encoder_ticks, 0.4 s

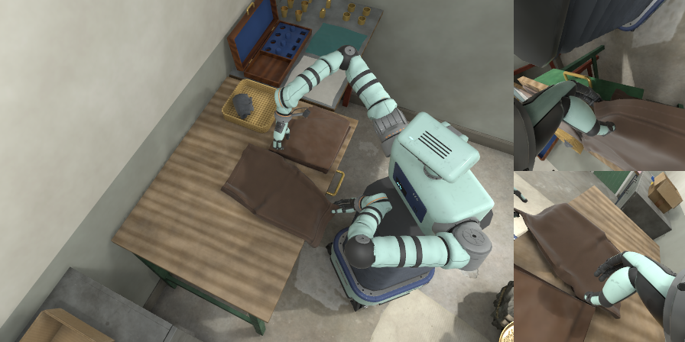R joints -15 104 29 112 134 -76 10, 410 -391 952, -25 -7 -97, 79 56 -24, 32, tips 13 17 104, 18 62 105, 3 62 105. L joints 112 11 -107 130 48 -78 20, 306 -111 822, 85 -28 -45, 52 56 65, 36, tips 13 -15 105, 18 -63 105, 4 -64 105. Torso joints 177. Base. Camera 720 371 2148, -12 -49 -86, -94 32 -5
1877,3229,2378,3321,3574,1181,2157,32,13,17,104,18,62,105,3,62,105,3323,2177,834,3522,2590,1160,2281,36,13,-15,105,18,-63,105,4,-64,105,177,0,0,2048

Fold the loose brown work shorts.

1877,3230,2377,3321,3574,1182,2157,32,13,17,104,18,62,105,3,62,105,3329,2170,844,3546,2609,1126,2305,36,13,-15,105,18,-64,105,4,-64,105,177,0,0,2048
